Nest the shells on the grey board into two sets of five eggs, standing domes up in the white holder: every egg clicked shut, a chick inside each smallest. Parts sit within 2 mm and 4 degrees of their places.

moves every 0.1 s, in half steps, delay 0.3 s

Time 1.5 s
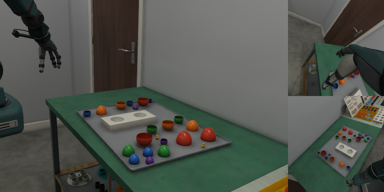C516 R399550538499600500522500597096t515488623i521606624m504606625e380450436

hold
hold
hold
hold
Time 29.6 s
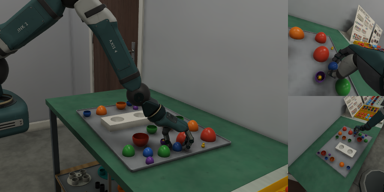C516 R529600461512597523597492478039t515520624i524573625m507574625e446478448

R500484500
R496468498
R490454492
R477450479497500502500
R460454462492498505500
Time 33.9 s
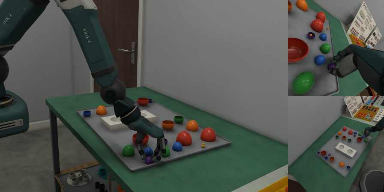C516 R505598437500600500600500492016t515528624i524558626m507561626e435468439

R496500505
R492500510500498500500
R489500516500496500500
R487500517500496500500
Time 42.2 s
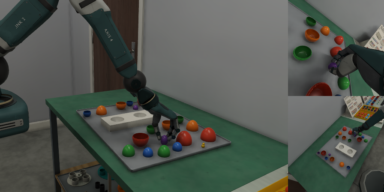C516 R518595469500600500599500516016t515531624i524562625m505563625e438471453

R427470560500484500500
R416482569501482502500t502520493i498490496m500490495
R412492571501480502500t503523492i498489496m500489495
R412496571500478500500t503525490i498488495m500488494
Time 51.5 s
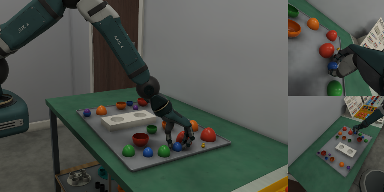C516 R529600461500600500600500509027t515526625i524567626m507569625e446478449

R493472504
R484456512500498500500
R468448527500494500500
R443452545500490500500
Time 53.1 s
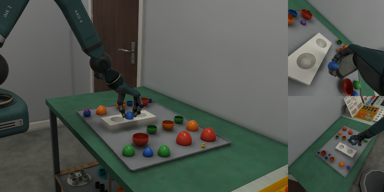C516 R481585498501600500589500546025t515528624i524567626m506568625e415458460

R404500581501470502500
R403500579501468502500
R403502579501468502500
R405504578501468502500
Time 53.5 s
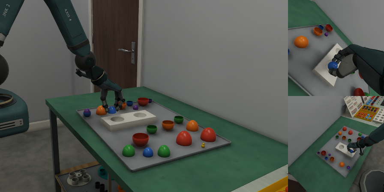C516 R462585512500600500577500564025t515528624i524567626m506568625e407456464

R414506570501472502500
R428510559501476502500
R447514543501482502500
R466516528501490502500
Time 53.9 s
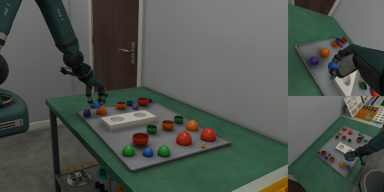C516 R444586526500600499561500579025t515528624i524567626m506568625e402456468

R482514516
hold
hold
hold
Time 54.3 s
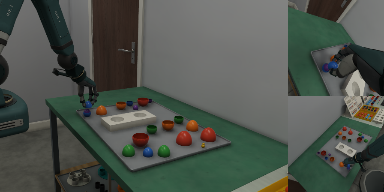C516 R436589532500600500555501584025t515527624i524567626m506568625e402457473

hold
R500508500
R497518499
R497526499500498500500t500507499i500496499
R497526499
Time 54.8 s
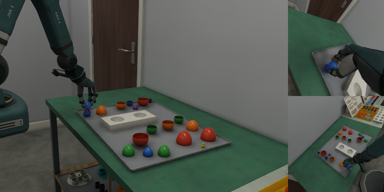C516 R436589533500600500555500584026t515527624i524567626m506568625e402458474

R499518498
R500510500
hold
R500502500
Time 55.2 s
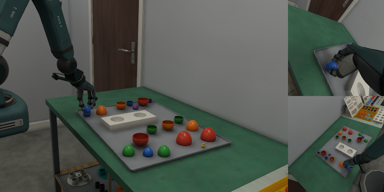C516 R435594532500600500554500584026t515527625i524567626m506568625e405460478

hold
hold
R502506499t501510498i499495499m499496499
R502512499t502518495i499491497m499492497
R500516500500500500500t503526491i498487496m499488496
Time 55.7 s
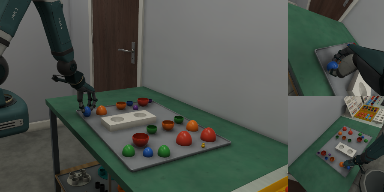C516 R435595532500600500554500584026t514527625i524567626m506568625e405460478

R500518500t503527491m500489496
R500520500
R500522500
hold
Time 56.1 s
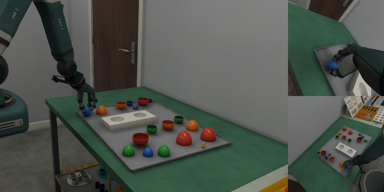C516 R435595533500600500554500584024t514527624i525566625m505567624e406461479

hold
R499506498
R499494498
R502482499
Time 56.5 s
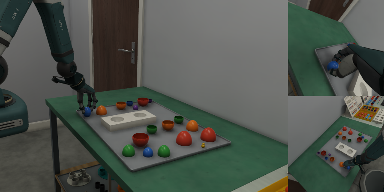C516 R435596533500600501554499584024t514527624i525566625m506567624e406461480

R503470498500502500500
R517458489500506500500
R537452479500512500500
R563456465500520500500
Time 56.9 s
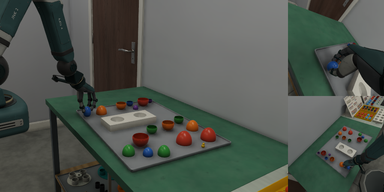C516 R436593532500600500554500584024t514528624i525566625m506568625e404459476

R584468453500526500500
R597480444500528500500
R602488441499528498500
R604494440499528498500
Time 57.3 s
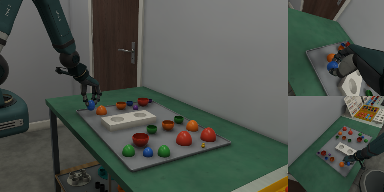C516 R447584526500600500565500576024t514528624i525566625m506568625e402455467

R603498438500528500500
R605500437500528500500
R605500437499526498500
R605502437499524498500
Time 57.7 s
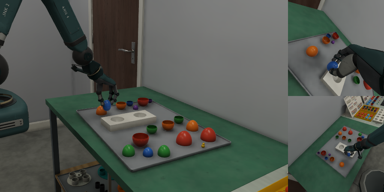C516 R464582517500600500577500564024t514528624i525566625m506568625e408456464

R605502437499524498500
R601502439499522498500
R595504441499520498500
R581510449499516498500
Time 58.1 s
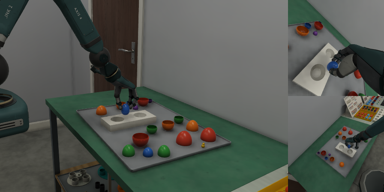C516 R485582505499600500588500548024t514528624i525566625m506568625e417459462

R563514458499512498500
R541516472499508498500
R523516483
R509510492
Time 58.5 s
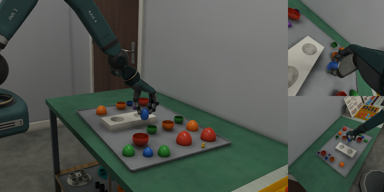C516 R503583496499600500593501537024t514528624i525566625m506568625e426464460

hold
hold
R500500500
hold
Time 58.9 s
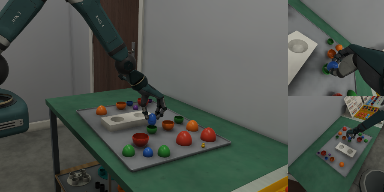C516 R507586493500600500594500534024t514528624i525566625m506568625e429465460

R500506500
R500512500
R500520500t505525491i497486496m500487495
R500528500
R500530500
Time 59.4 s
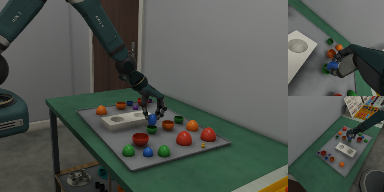C516 R507587493500600500594500534024t514528624i525566625m506568625e429466460

R500526500
R500518500
R500510500
hold
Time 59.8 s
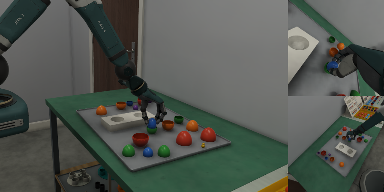C516 R507592493500600500594500534024t515528624i524567625m506568625e433469462

Rt502525492
hold
hold
Rt503524492i498487496m500488495
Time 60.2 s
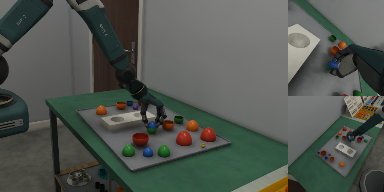C516 R508594493500600500594500534024t515528624i524567625m506568625e434469462

Rt502512497i499494499m500494498
Rt501500500i500501500m500501500
Rt500498500i500503500m500503500
Rt500496500i500504500m500505500
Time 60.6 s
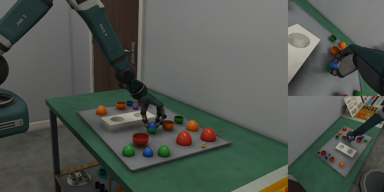C516 R507594493500600500594500534024t514528624i524566625m506568625e434469462

Rt500492500i500507500m500507500
Ri500505500
Rt501496499m501501500
Rt501499500i499500500
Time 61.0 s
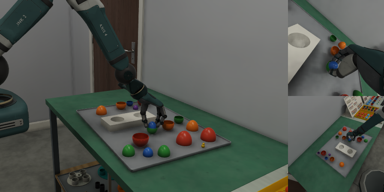C516 R507594493500600500594500534031t514525625i524570626m506572625e434469462

R500492500i500499500
R499482498m500499500
R503472486500504500500
R508466467503510501500
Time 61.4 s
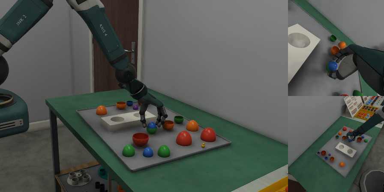C516 R507594493500600500594500534040t515519624i524574626m507575625e433469462

R514470447504518502500
R516480431507524503500
R516490424508530502500
R514494425510530501500
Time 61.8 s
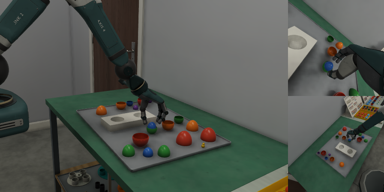C516 R508588488500600501596500530039t515520625i524574626m507574625e430466458

R514498428510530501500
R515500429510530501500
R517502428510530501500
R516502427509528499500
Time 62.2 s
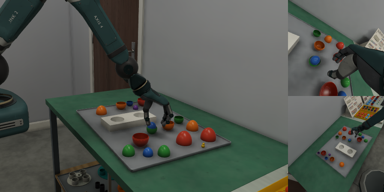C516 R512586473499600509600500507039t515520625i524574626m507574625e430465452

R514504428508526497500
R511506434506522499500
R509508450502514499500
R508508467500508500500
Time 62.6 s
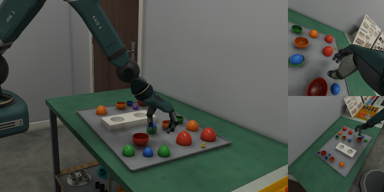C516 R515586459502599516599500486039t515520625i524574626m507574625e431465447

R503508482
hold
hold
hold
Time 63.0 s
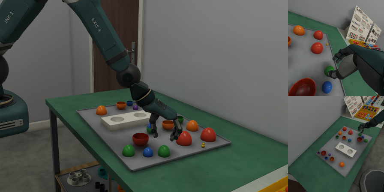C516 R517588452503599517598501479039t515520625i524574626m507574625e433466444

R502508499t500496500i500504500m500504500
R502520499
R502532499
R499538498
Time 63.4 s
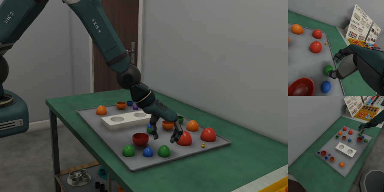C516 R517589451503599517598500479043t515518625i524575626m507576625e434467444

R499538498
R500532500
R500520500
R500512500
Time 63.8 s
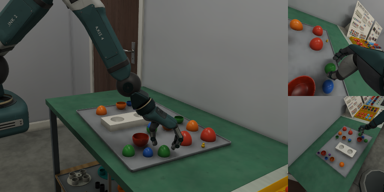C516 R517596451503599516598501479047t515516625i524578626m507578625e438471444

hold
hold
hold
Rt500507500i500494500m500495500
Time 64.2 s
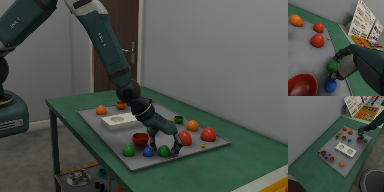C516 R517599451503599516598500479047t515516625i524578626m507578625e441472444

hold
Ri500494500m500495500
Rt500505500i500494500m500495500
Rt500501500i499498500m499500500
Rt500505499i499497499m500499500
Rt501510498i499496499m500498499
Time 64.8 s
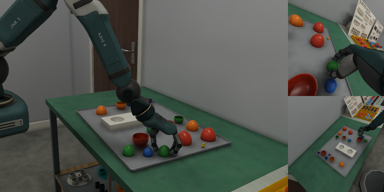C516 R517599451503599517598500479036t515521625i524572626m507573625e441472444

Rt501512497i499495498m500496498
R500496500t501510498
R500486500t501511498i500493499m500494499
R499470503t501510498i500493499
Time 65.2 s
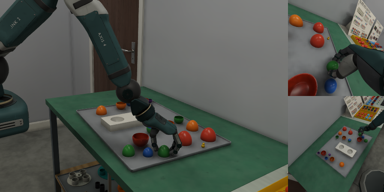C516 R517599451503599516598500479034t515523624i524571626m506573625e441472444

R497452511500498500500
R493444530500494500500
R488442560500488500500
R483454586500482500500
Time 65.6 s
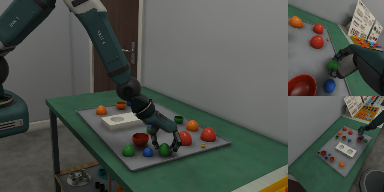C516 R517595451503599517598500479032t515524624i524570625m506571625e437469444

R479472603500478500500
R479488610500476500500
R479498610500476500500
R481502602500478500500
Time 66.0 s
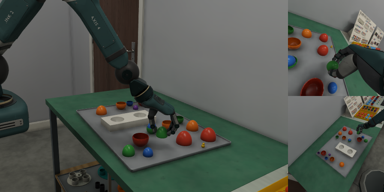C516 R514584464502599517599500489031t515524624i524570625m507571625e429464450

R483506586501482502500
R487508562501488502500
R490510541502492499500
R494508525502496499500
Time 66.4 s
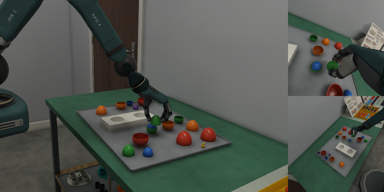C516 R510584485499599516600500506031t515524624i524570625m507571625e428464457

hold
hold
hold
R498512501
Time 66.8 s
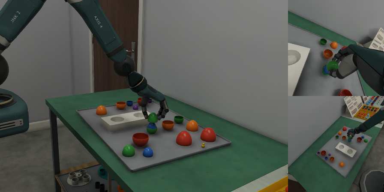C516 R508585492498599517599500511032t515524624i524570625m507571625e429465459

R498524501
R500532500
R500532500
R500524500
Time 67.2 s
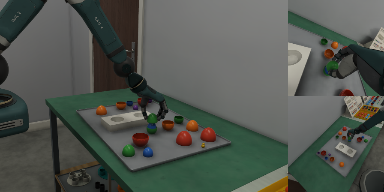C516 R508588492498599517599500511033t515523624i524570625m507571625e430466460

R500514500
R500506500
hold
hold
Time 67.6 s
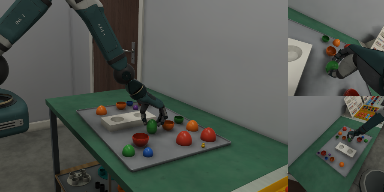C516 R508593493498599517599500511033t515523624i524570625m507571625e433469461

R500508500t502519495i499492498m499492497
R499514498t503527492i498487497m499488496
R499518498
R500522500t502527492
R500526500
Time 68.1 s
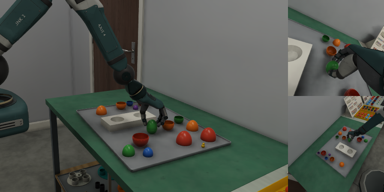C516 R508593493498599517599500511033t516523624i525570625m506571625e434469461

R500528500
hold
hold
R497510499
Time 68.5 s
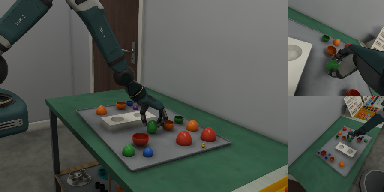C516 R508594492499598517599499510032t516523624i524569625m506570624e435470461

R497496499
R500486500
R498472504
R492458514500496500500
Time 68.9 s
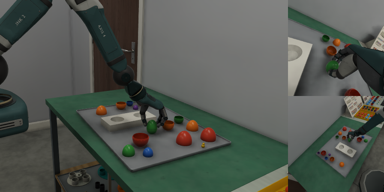C516 R508593492498599517599500510032t516523624i524570625m506571625e434469461

R482452532500492500500
R470454558500486500500
R461462581500480500500
R454474592500478500500
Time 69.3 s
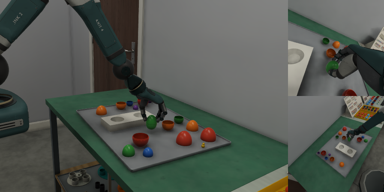C516 R506586495498599517599500513032t515524624i524570626m506571625e428465460

R453484598500478500500
R449492600501476502500
R450496602500476500500
R448498601500478500500
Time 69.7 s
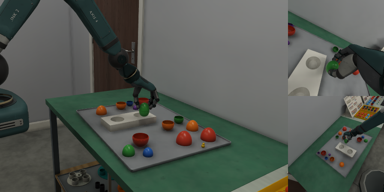C516 R497580513496599516596500528032t515524624i524570626m506571625e422462465

R448500601501478502500
R448500601501478502500
R448502601500478500500
R449502600502480499500
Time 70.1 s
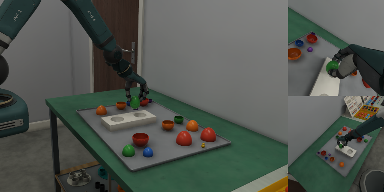C516 R485579535492599515589500545032t515524624i524570626m506571625e419463472

R452504593502482499500
R459508578500484500500t504525492i498486496m500487495
R465514562500488500500
R478516540501492502500
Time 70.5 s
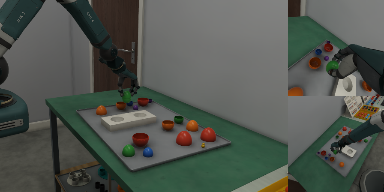C516 R477580552491599514583500556032t515524624i524570626m506571625e417466480

R486516523
hold
hold
hold
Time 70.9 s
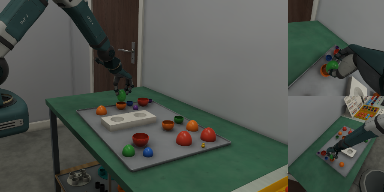C516 R472583561489599513579501561031t517524624i525570625m506571625e417469485

R500508500
R501518502
R501528502
R501532502
R500532500
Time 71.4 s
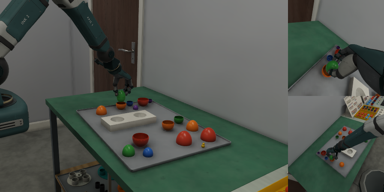C516 R471584561489599513579501561031t517524624i525570625m506571625e418470486

R500526500
R499518498t501526492m500488496
R500510500
R500504500
